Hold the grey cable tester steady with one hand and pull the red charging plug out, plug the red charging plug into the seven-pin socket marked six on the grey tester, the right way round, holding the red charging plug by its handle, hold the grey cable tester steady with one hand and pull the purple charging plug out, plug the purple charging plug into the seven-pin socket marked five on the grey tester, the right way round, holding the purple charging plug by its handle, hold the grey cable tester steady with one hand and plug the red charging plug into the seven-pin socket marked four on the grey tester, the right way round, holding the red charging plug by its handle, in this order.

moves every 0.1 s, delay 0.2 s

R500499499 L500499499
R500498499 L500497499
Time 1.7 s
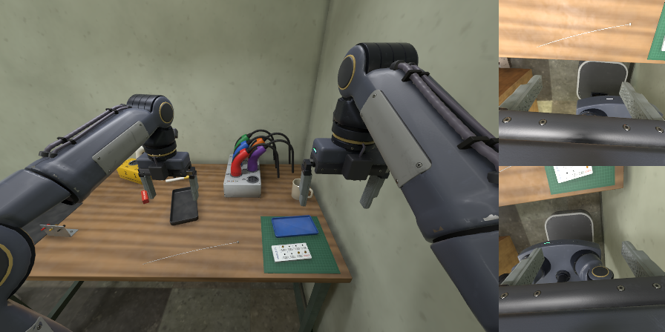C531 R542565317500600500600500495110e544539246 L449585346500600500600500495110e430545272

R501493499e500493500 L500493499e500493500
R501486498e501486499 L501486499e500486500
R501479498e500479500 L501479498e500480500
R500475499e499479502 L501474499e501479501
R500473499e503478503 L500473499e501478501
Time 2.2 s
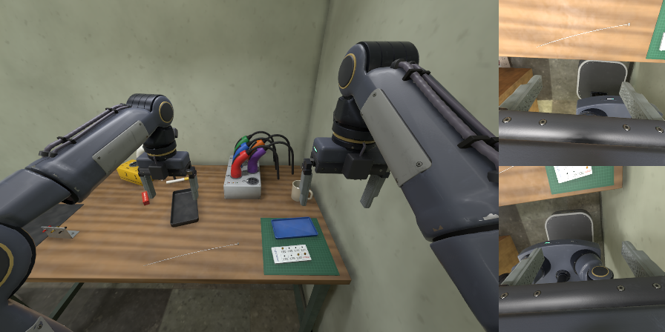C531 R542565317500600500600500495110e544540246 L449585346500600500600500495110e430546272

R500474499e506477501 L500474499e501478501
R501476499e503477500 L500476499e500477500
R501476499e504477500 L501475499e500477501
R500477499e502477500 L501477499e500478500
R500477499e499477500 L501477499e500477500
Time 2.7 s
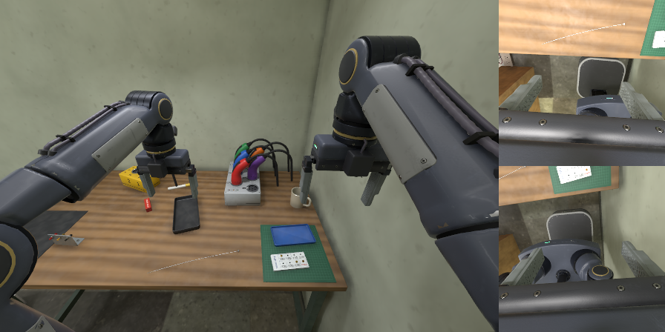C531 R542563317500600500600500495110e545540247 L449584346500600500600500495110e430546272

R500477498e500478500 L500477499e500478500
R500477498e496478500 L500477499e500477500
R501477498e499478500 L500477498e500478500
R500477499e499478500 L500476498e500477500
R501476499e501477501 L500476499e500477500
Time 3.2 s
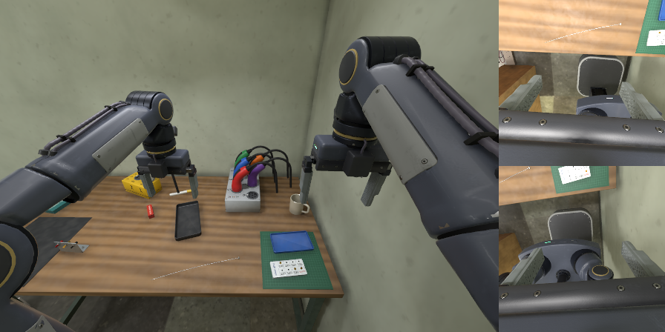C531 R542563317500600500600500495110e545540247 L449584346500600500600500495110e430546273

R501480499e494478499 L501480499e500477500
R501485499e495480497 L501485499e499479499
R500492499e497488498 Le499487499
hold
L500499499
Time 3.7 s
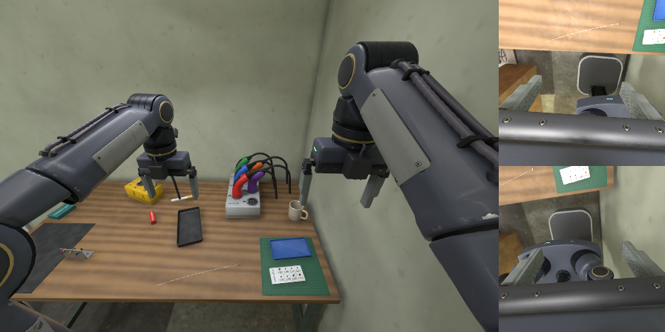C531 R542565317500600500600500495110e544540246 L449585346500600500600500495110e430546272

hold
R500499498
hold
B502502497
B508508491
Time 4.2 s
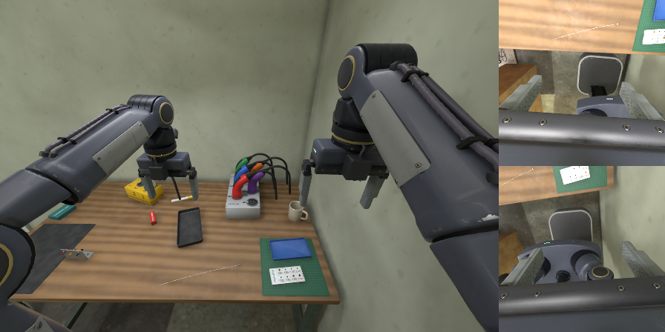C531 R542565317500600500600500495110e544539246 L449585346500600500600500495110e429545272

B517515483
B525522474
B533528466
B539534459
B545539454
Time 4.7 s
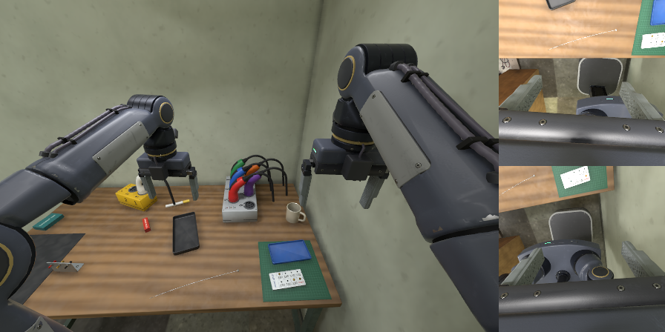C531 R542565317500600500600500495110e543539247 L449585346500600500600500495110e429545273

B548542451
B554545446
B554545445
B555546444
B554546444
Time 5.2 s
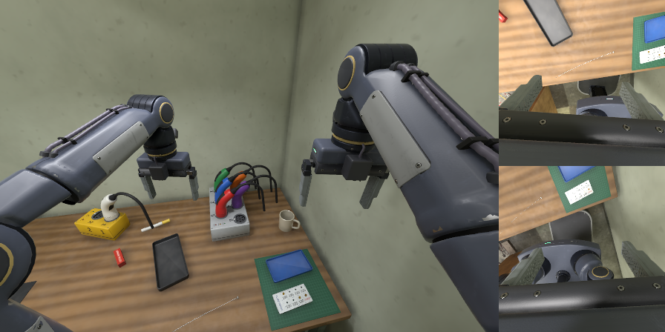C531 R542565317500600500600500495110e546539245 L449585346500600500600500495110e431545268

B553544446
B549541450
B542536456
B536532462
B530526469
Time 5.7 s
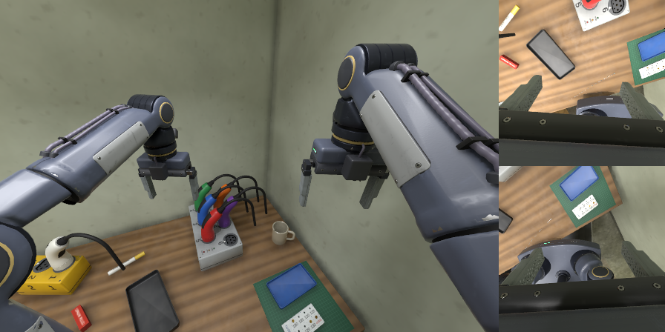C531 R542565317500600500600500495110e546539244 L449586346500600500600500495110e431545268

B523520477
B514513485
hold
hold
hold
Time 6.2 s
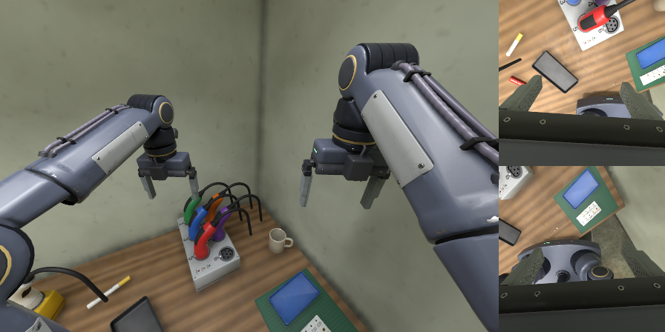C531 R543565317500600500600500495110e545539245 L449586345500600500600500495110e430545270

hold
hold
hold
hold
hold
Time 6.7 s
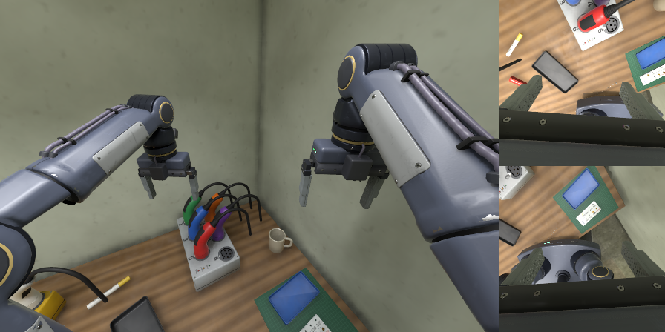C531 R542565317500600500600500495110e544539246 L449585346500600500600500495110e430545272

R497504500501501501497 L501501500500501500500
R492511502501502503490 L501503501500503500497
R485521505502504506500 L502506503500506500500
R479530508503505508487 L503509505500508500493
R472538510505507510500 L505513508500511500500
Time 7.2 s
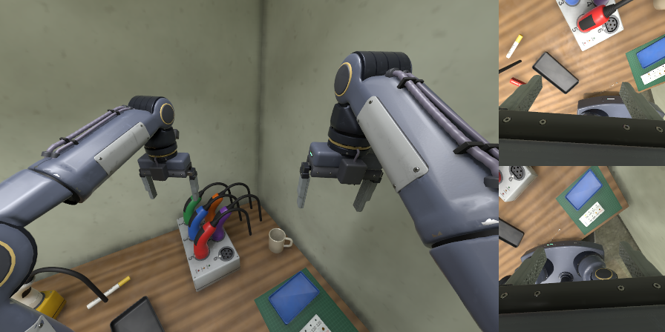C531 R541567318499600501600501494103e543539246 L449586346500600500600500493110e430545273

R468543511505507512490 L505516510500513500493
R468543511505508512500 L505517510501515500500
R468544512505508512490 L505518510501515500496
R468543513506508512500 L505517510500515500500
R468544513506508512490 L506517511500515500496
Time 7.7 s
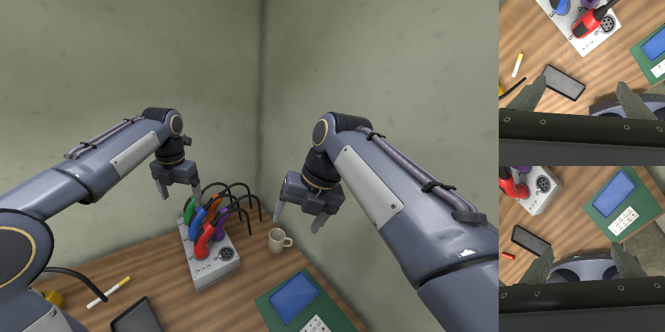C531 R525589324480598509596521482073e542540241 L451594351500600500596500471095e430546276

R468544513506508512500 L506517511500515500500
R468543512506508512490 L505517510501514500496
R468543512506508513500 L505518510501515500500
R469542512506508513490 L506517510500515500496
R468544513505508512500 L506517511500515500500
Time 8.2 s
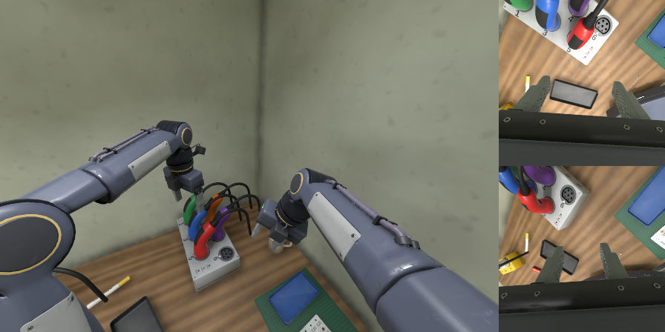C531 R510610330464591521587541473050e538540242 L453602357500600500586500449087e431548282

R468543514505508512490 L506517511500515500496
R469542514506508512500 L505517510501515500500
R470541513506508512491 L505517509501514500496
R473539511505507511500 L505515508500513500500
R476534509504506510500e486511536 L504513506500512500500
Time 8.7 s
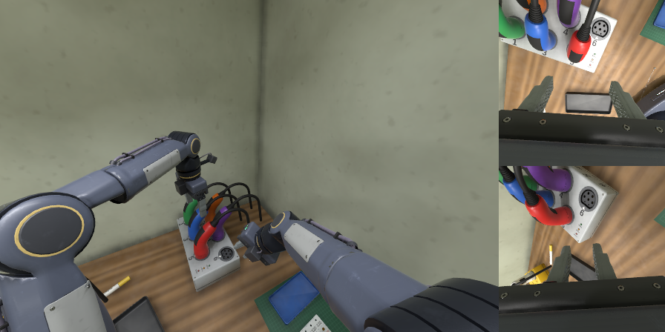C531 R492634338449578536570562466023e533541253 L456613363500600500567500426075e432551288

R477533509504506510489e462519526 L503513505500511500497
R474536510505507510500e433532518 L503515505500511500500
R473536512506507510497e419545510 L502518506501509500500
R474535513506506510500e421553506 L503522505501506500500
R477531511505505510495e439551506 L503523503
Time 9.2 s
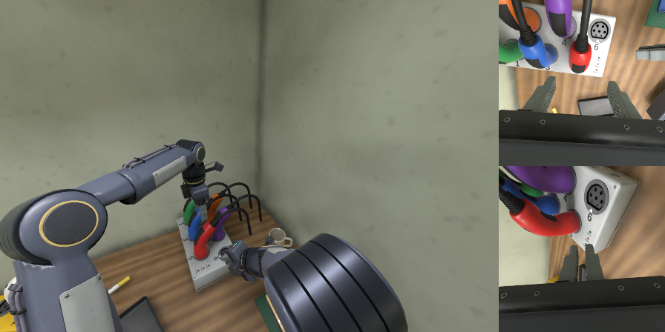C531 R480651343441567546556574462010e518550268 L457620367500600500552500415072e432553293

R483522508504504508500e464537506 L503518502
R490514504503503505500e481522505 L502511500
R496506501 L502504499
L501500498
hold
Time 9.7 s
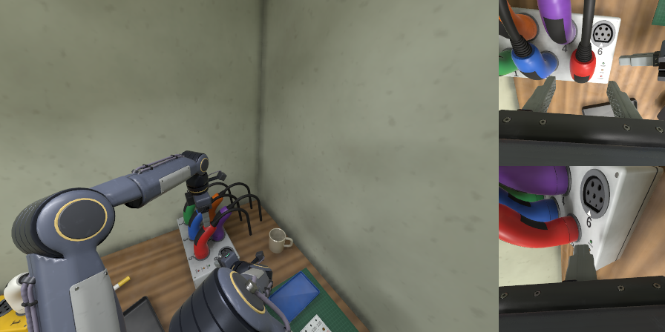C531 R470666348438555556541584464000e493570270 L459630369500600500548500412072e432556296

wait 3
L502498499
R501498498 L502498498
L502498498
hold
hold
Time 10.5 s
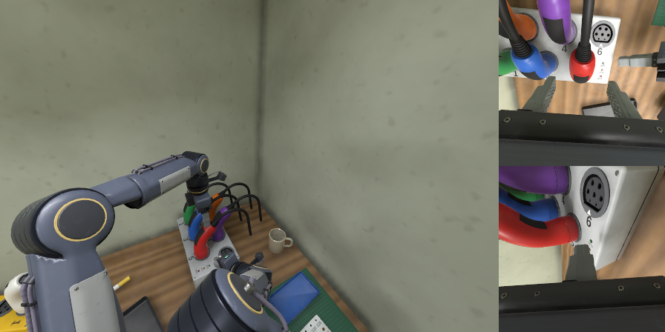C531 R470666348437555556541584464000e492571271 L459630368500600500548500412072e432555296

R501500500 L501500499
R498503504 L501504499
R494507508 L501509499
R492512510500500501500 L500517499
R492515510 L500524499
R495515506 L500528498
